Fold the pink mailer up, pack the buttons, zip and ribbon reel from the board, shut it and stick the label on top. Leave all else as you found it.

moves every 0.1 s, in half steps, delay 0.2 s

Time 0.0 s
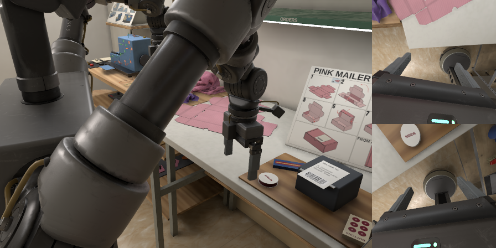C525 R531601405500600500533500406110e516496350 L477576516500600500533500406110e416497503

hold
R500496500 L500496500
R500488500e500488500 L500488500e500488500
R500476500e500476500 L500476500e500476500
R500464498e502464500 L500464498e500464502
R500456498e500456500 L500456498e500456500
R500446500e498450498 L500446500e500450496
R500444500e496450496 L500444500e500450494
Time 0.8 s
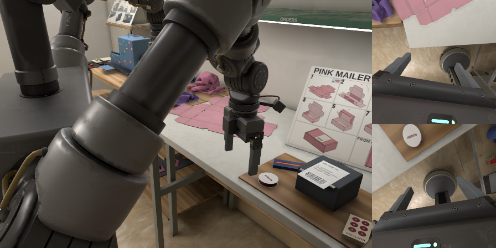C525 R532597405500600500533500406110e516491350 L478572516500600500533500406110e416493503

R498450500e498454498 L500450500e500454498
R500456498e500456500 L500456498e500456500
R500458500e500456500 L500456500e500456500
R500458500e500456502 L500458500e500456500
R500456500e500456500 L500456500e500456500
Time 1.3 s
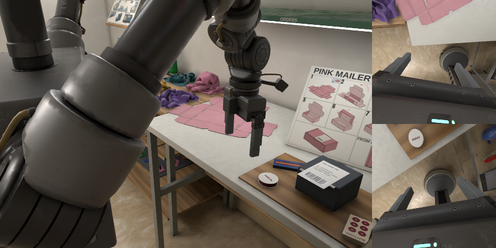C525 R531583405500600500533500406110e516477350 L478558516500600500533500406110e416479502

R500454498e500454500 L500454498e500456500
R500456498e500456500 L500456498e500456500
R500456500e500456500 L500456500e500456500
R500458500e502458502 L500458500e500456502
R500454500e500454500 L500454500e500454500
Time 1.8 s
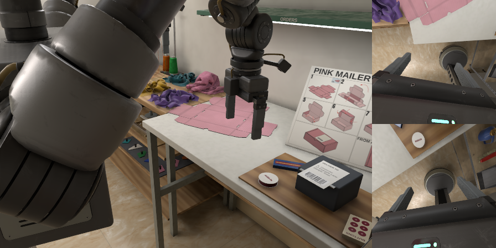C525 R531572405500600500533500406110e516466350 L478547516500600500533500406110e416468502

R500456500e500454500 L500454500e500454500
R500454500e500454500 L498452500e500454500
R500454500e500454500 L498454498e500454500
R500454500e500454500 L500454498e500454500
R500456498e500456500 L500456500e500456502
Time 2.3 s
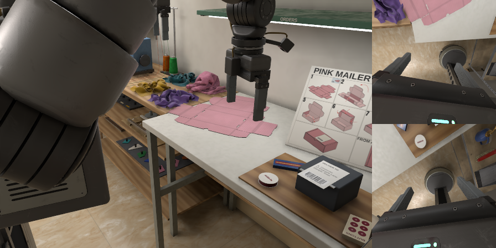C525 R531561405500600500533500406110e516455350 L477536516500600500533500406110e416457502

R500462498e502458502 L500462500e500460504
R500470500e504464504 L500470500e500464506
R500482500e504478504 L500482500e500478504
L500494500
hold
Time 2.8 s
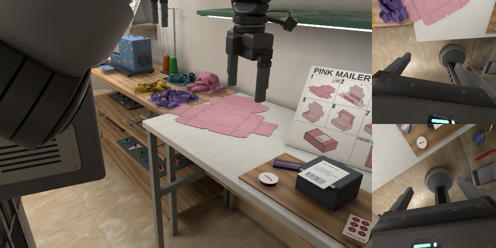C525 R531551405500600500533500406110e516446350 L477526516500600500533500406110e416448503

hold
hold
hold
hold
L496502506500500498500
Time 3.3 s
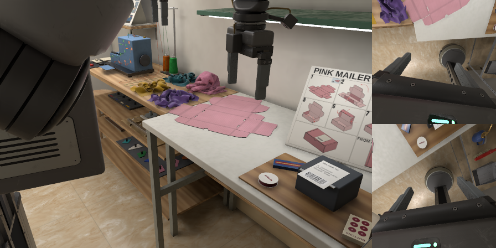C525 R532551405500600500533500406110e516446350 L477526516500600500533500406110e416448503

R500500500 L491506515498498496500
L484510523495498492500
L478516530495498490500
L474524534493498488500
L472532536493498486500e446544528
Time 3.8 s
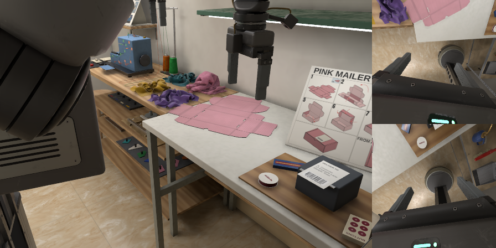C525 R532551405500600500533500406110e516446350 L475528520504600498534497406110e413450505

L470542538491498485500e440554530
L470554538491498483500
L474566534489500481500
L482580527487502481500
L491592517487506481500
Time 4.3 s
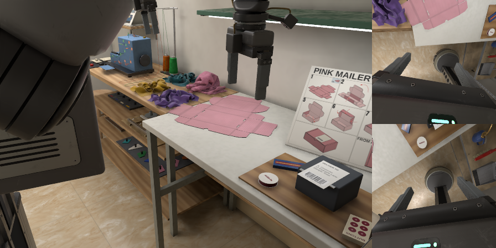C525 R532551405500600500533500406110e516446350 L468538529517598491534485407110e399462513

L506604506487510479500
L523610488487514479500e482628535
L540616473485518479500e500638534
L559618456487522479500e520644531
L576618443489526481500
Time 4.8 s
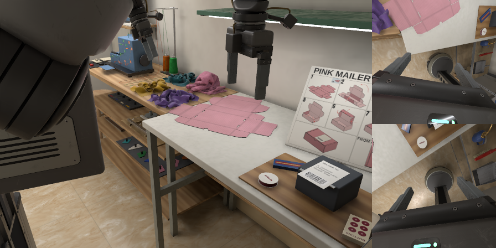C525 R531551405500600500533500406110e516446350 L470566530534591475520467408110e389497524

L593612430495528482500e567632520
L605606421499530484500e587618512
L618592412505534486500e604604503
L624580405509538487500e626586498
L627566397515540489500e640568489
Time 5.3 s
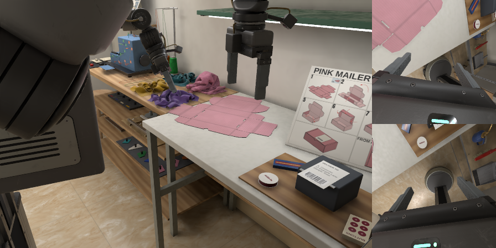C525 R531551405500600500533500406110e516446350 L491591515539584462495461408110e401524528

L629550393521544489500e649548480
L627534393527546490500e654526472
L618520400531546490500e652502466
L608508413535544490500e646486458
L599502427542540491500e635472453
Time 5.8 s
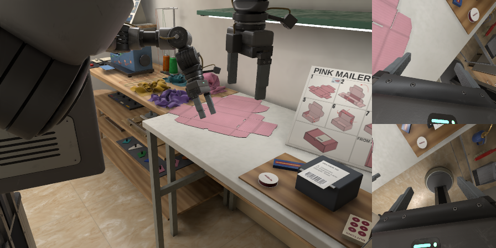C525 R532551405500600500533500406110e516446350 L525605487531588464454481413110e444539523

L590496444546536493500e629460447
L582490462548532493500e613452446
L574482475548528493500e599446445
L569474485545524491500e588442444
L562468492543522491500e576444445
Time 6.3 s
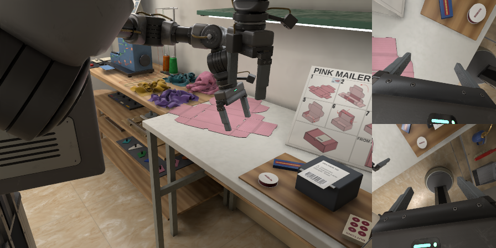C525 R532551405500600500533500406110e516446350 L548604474530595490429514431110e474529510

L554466498540520491500e561446452
L546466501536516492500e549458455
L538468503530512494500e538460465
L530472502524508494500
L520482505516506495500
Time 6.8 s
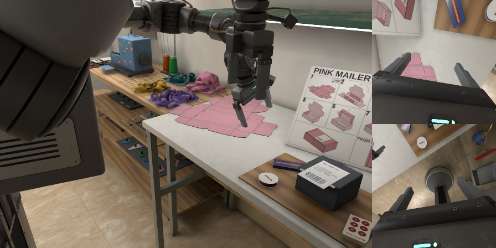C525 R532551405500600500533500406110e516446350 L560597473536592513422537450110e487519500

L512488501508504497500
hold
hold
hold
hold
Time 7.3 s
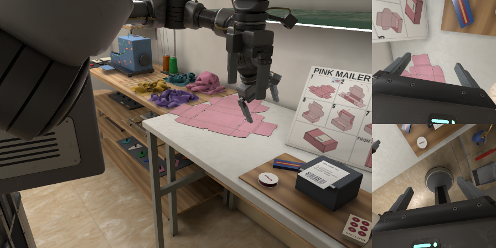C525 R532551405500600500533500406110e516446350 L564593474539590521421544457110e491515496

B500500503
B500500508
B500500517
B500500525
L496500504 B500500533
R498500502 B500500540
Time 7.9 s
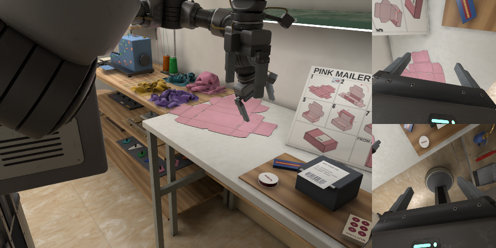C525 R530551409500600500537500407110e517446354 L559593480537590522423544453110e485515499

R498500502 B500500547
B500500552
B500500558
L498500500 B500500563
R498498500 B500500570
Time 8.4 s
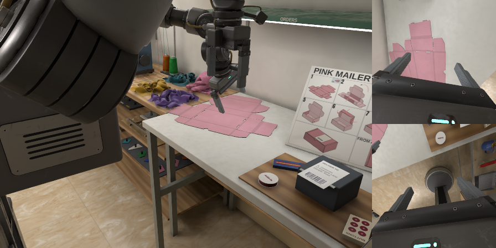C525 R522551426500600500552500414110e518446368 L539593501534590528431544442110e466515506

B500500573
L498498502 B500500576
R498500500 L498498500 B500500579
B500500580
B500500583
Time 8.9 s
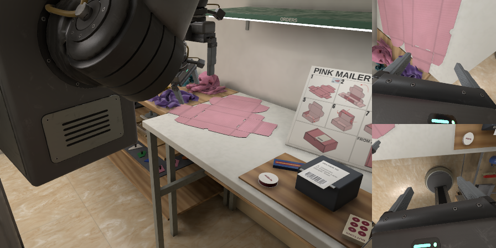C525 R499551453500600500575500434110e513446398 L493593529524590537452544424110e419515513

B500500583
B500500584
B500500582
B500500580
B500500577
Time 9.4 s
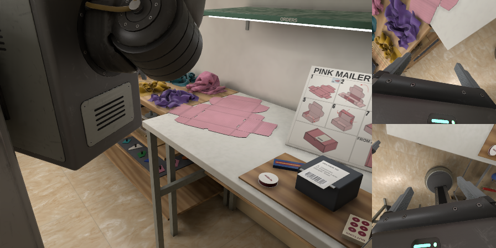C525 R469551473500600500592500460110e499446424 L440593543511590542478544413110e374515504

B500500574
B500500570
B500500565
B500500559
L502500500 B500500554
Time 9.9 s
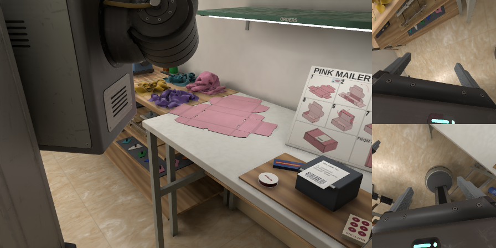C525 R441551481500600500599500485110e484446440 L395593541500590544501544410110e345515490

B500500548
B500500542
R502500500 L502498500 B500500534
R504500500 B500500527
L504498500 B500500519
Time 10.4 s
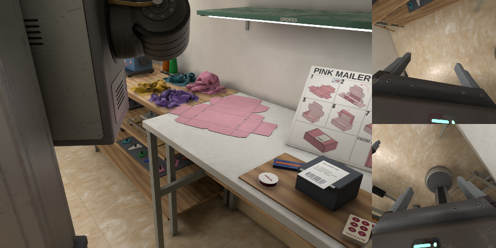C525 R419551482500600500600500504110e467446451 L362593533492590543518544412110e320515469

L504500502500500502500 B500500511
L504500502 B502500504
B510500500
R502500502 B523500499
B537500499
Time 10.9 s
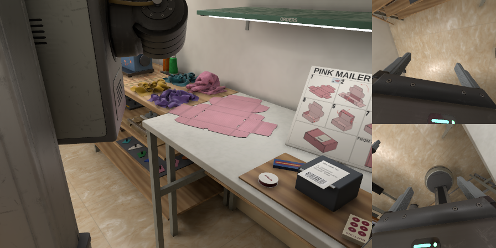C525 R415551482500600500600500508110e463446455 L356593531489590543521544413110e317515467

B548500499
B555500500
B557500500
B554500500
B549500499
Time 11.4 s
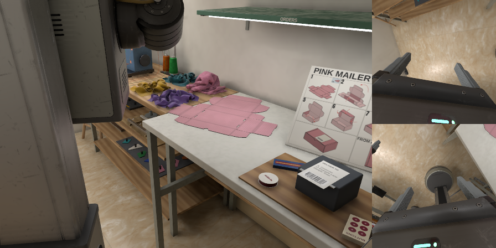C525 R413551506500600500600500508110e462446474 L354594555489590542521544413110e315515487

L502496496 B538500500
B525500500
B511500500
B502500495
B499500485
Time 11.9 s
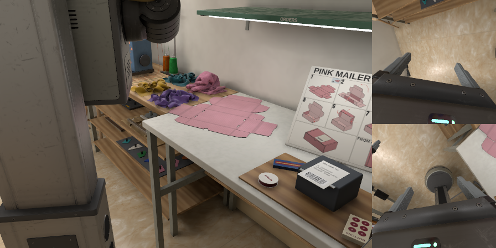C525 R411552528500600499600500508110e460446498 L353594577489590542521543412110e313515511

B499500473
R504502504 L504502504 B500500462
B501500452
L504502504 B501500443
R504498498 L504498500 B500500436
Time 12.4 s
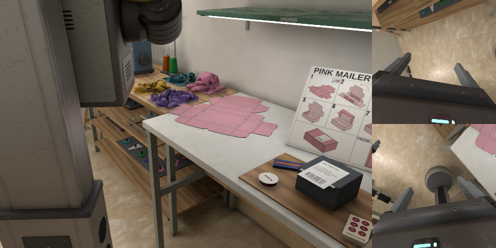C525 R424551527500600500600500497110e470446493 L371593582494590543511544411110e325515522

L504496496 B499500430
R504498496 B499500426
B500500423
B500500421
B500500423
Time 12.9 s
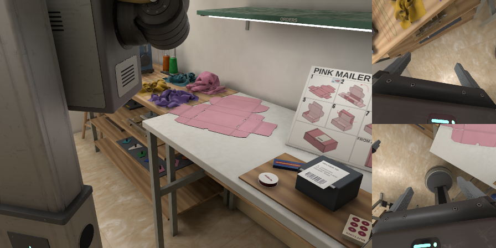C525 R452551522500600500596500473110e485446480 L413593588505590544490544411110e350515539

B500500426
B500500431
B500500437
B500500443
B500500452
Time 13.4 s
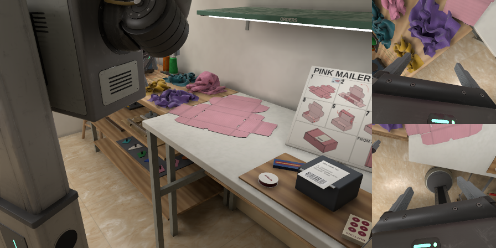C525 R483551507500600500584500446110e504446455 L466593582517590540463544418110e396515555

R498500502 B500500463
L496500500 B500500473
B500500485
R496500500 L494500502
R496500502
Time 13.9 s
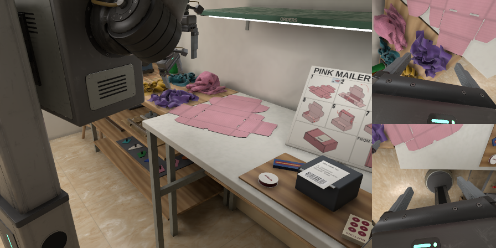C525 R495551499500600500576500435110e509446445 L488593575522590538453544423110e413515557

hold
hold
hold
R524518496500538500490
R544536493500576500480
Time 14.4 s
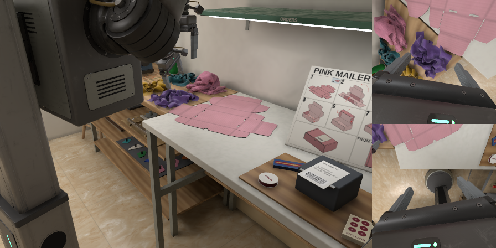C525 R494551499500600500576500435110e509446444 L487593575523590538453544423110e414515557

R558546492500596500500e583554508
R562546492500598500475e586560504
R562546492500600500500e574556503
R558546492500600500490e558548500
R552542493500600500500
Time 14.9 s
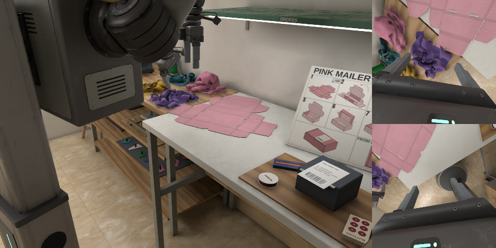C525 R506560498500600500520500402081e522455446 L487593575523590538453544423110e414515557

R550540493500598498490
R552542493500598498500e560558494
R556544492500598500490e562564492
R560546492500600500500
R562546492500600498490
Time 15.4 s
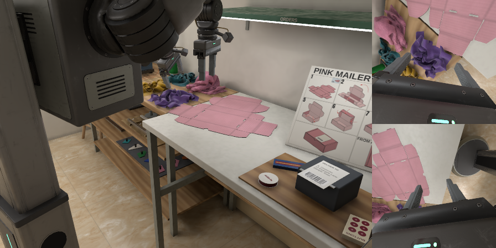C525 R520572496499600500433499426051e540470445 L487593575523590538453544423110e414515557

R558546492500600498500
R556544492500598500490
R554542494500598500500
R552542495500600498490
R552544495500600498500e525546490
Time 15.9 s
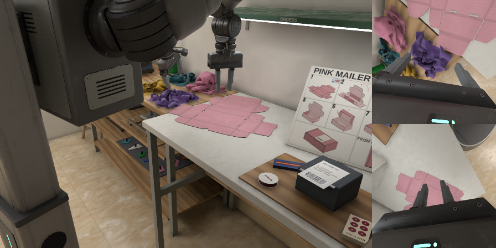C525 R535583494499600500400499502031e550484441 L487593575523590538453544423110e414515557

R554546494500600498490e523544488 L502502500500500500470
R554548498502600500500 L520518501
R554550500502600500489 L540534501500502500460
R555552506500598500500 L551544511500502500460
R553554508500598500500 L552546521500502500460
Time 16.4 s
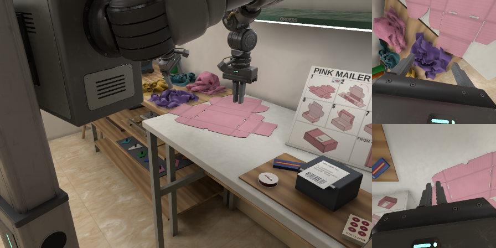C525 R547593493500600500430500571004e555494439 L490595575523590537453544423086e415516557

R543550513500598498500 L548546531500502500460
R537548518500598498500 L544546533500502500460
R534550524500600500500 L544544533502502498465
R536552524500596500500 L542542531
R527542518500574500500 L534532524
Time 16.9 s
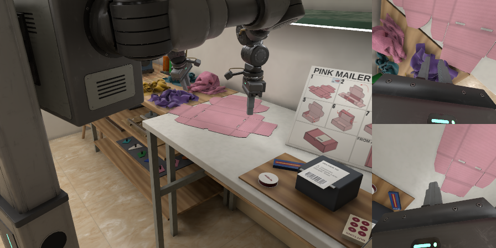C525 R558606497500600500507500600000e557509441 L502607581523590537452543424014e427523551

R517528513500550498500 L521520515500500500500
R508512505500526498500 L509508507
R502502502500512498500 L502502504
hold
R500500502 L502500500
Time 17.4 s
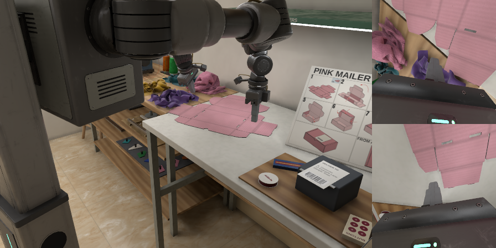C525 R563614500500600500554500584000e553520445 L508613586523590537452544424000e436529544

hold
hold
hold
R500542504 L500526498
R501580508502498500500 L500552496
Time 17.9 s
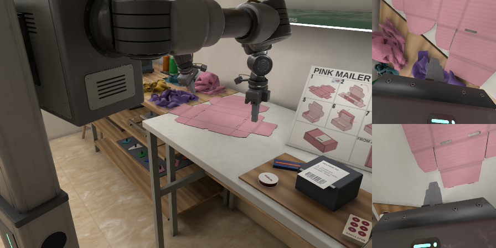C525 R563614500500600500554500584000e552520445 L508613586524590537452544424000e437529544

R499592508 L502570494
R501568508 L502566498
R498536504 L502554496
R500512500500500500500 L500538494
R500502496 L503518484
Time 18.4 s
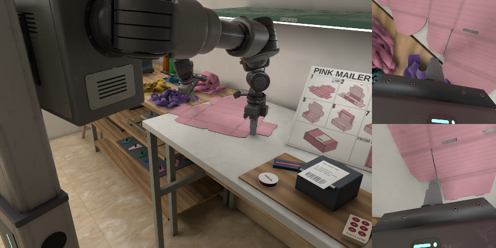C525 R564630502500600500553500585000e546532450 L508627585523590537452544424000e440539538

R501502488 L506508476
R504502470500502500500e534486468 L511504461500502500500
R507502453 L515504451
R509502449 L515504449498504500500
R505502460500502502500 L513504461e508496495
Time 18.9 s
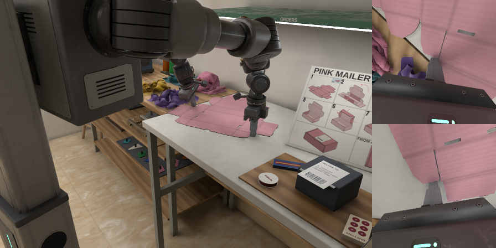C525 R564630499500600500554499584000e549531448 L510629580524590537452544425000e440540538

R503502478 L507504478
hold
hold
hold
hold
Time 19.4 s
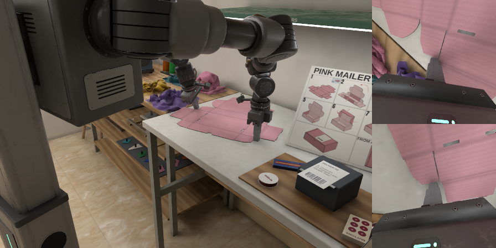C525 R565630492500600500555500584000e556530440 L512629573524590537451544425000e441539538

hold
R510486523500498500500 L486468507494498504510
R519474543 L471438510487496509528
R521482551500498500500 L449432513477498516500
R515506541 L426456507467498522533
R508520524 L410476502462500525500
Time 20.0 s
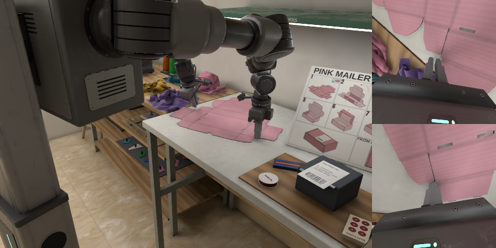C525 R567628496500600500554500584000e553529443 L510624574522592534450540423013e439535540

R503520510 L407488494460500525512
R502514500 L419496493467500520500
L441502492477498516500
L464506494487500511500
L484504497
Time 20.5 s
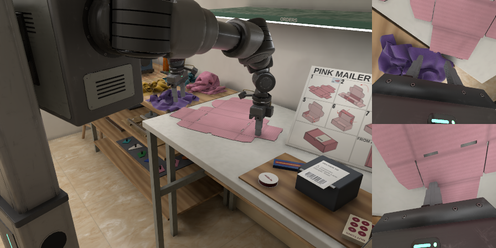C525 R568630501500600500554500584000e544533451 L488618574503600504446505416053e437529544

L494502500498500502500
hold
hold
hold
hold
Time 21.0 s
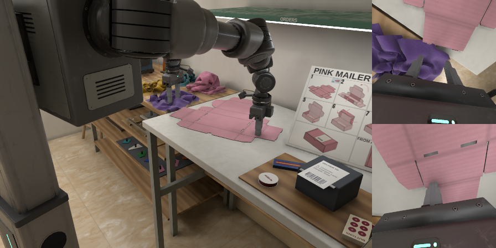C525 R568630501500600500554500584000e544533451 L485618574500600500446500416053e437530544

hold
L504502502
hold
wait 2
L506534506e522518476
L507562510
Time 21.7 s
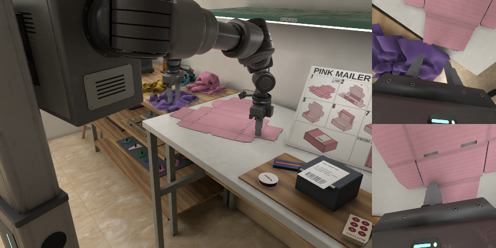C525 R568630501500600500554500584000e544533451 L485618574500600500446500416053e437530543

L509566507
L506546506
L504524502
hold
hold
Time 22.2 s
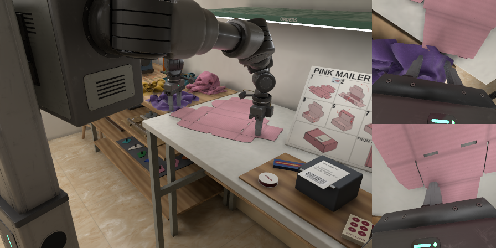C525 R568630501500600500554500584000e545533451 L486630575500600500446500416053e446538533

L502506502500500500497
hold
hold
hold
L502504504500498500497
